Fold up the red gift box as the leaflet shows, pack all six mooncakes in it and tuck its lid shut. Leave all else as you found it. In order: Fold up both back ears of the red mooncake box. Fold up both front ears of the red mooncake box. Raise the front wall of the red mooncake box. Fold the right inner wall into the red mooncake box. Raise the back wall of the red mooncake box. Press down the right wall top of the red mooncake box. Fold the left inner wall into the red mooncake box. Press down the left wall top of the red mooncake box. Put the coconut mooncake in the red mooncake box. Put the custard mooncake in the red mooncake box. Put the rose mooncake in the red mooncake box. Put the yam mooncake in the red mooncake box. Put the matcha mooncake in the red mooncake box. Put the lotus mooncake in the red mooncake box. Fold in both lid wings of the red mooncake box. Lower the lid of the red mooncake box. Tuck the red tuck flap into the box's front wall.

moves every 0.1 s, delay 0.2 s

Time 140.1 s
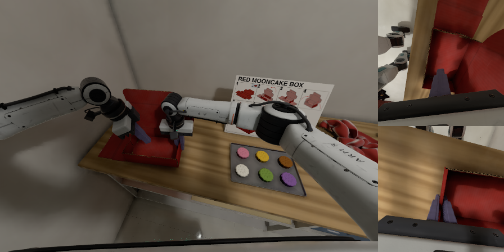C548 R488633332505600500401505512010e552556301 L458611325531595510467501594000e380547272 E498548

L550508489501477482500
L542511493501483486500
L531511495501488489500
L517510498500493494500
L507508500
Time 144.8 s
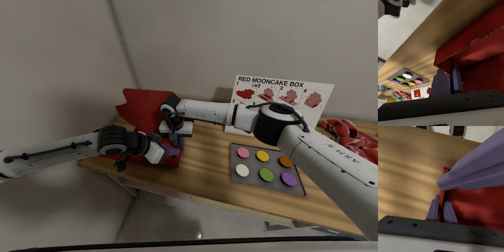C548 R488635332507600499401507513013e550556300 L486617317552579533430517569000e381562268 E498548

hold
hold
hold
hold
R501501500
L500502500
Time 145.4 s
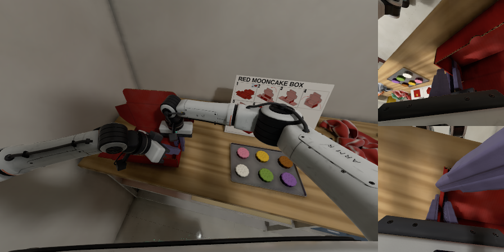C548 R488636332507600499401507513013e550557300 L487617317552579533430517569000e381562268 E498548

hold
hold
hold
R501501500499500499506 L499505500
L498509499
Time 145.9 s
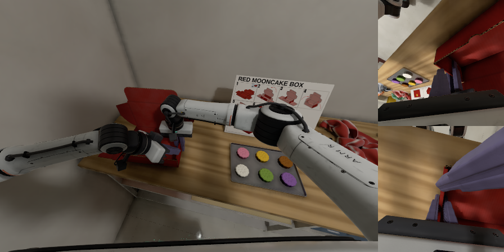C548 R488636332507600499401507513013e550556300 L487617317552579533430517569000e381562268 E498548

L497511498
R501501499500500498500 L496514496
L494518495
L493522494
hold
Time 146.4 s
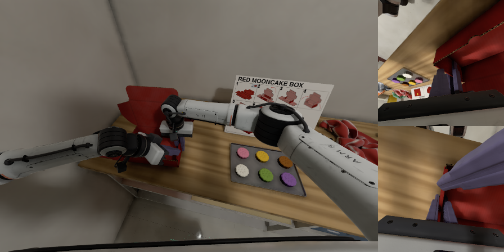C548 R488636332507600499401507512012e551557300 L486618317553577535430517570000e381563267 E498548

hold
hold
R502500500499500498490 L491503499
R504500499 L486487504494498505500
R513500499 L472477514491491509500e499475512
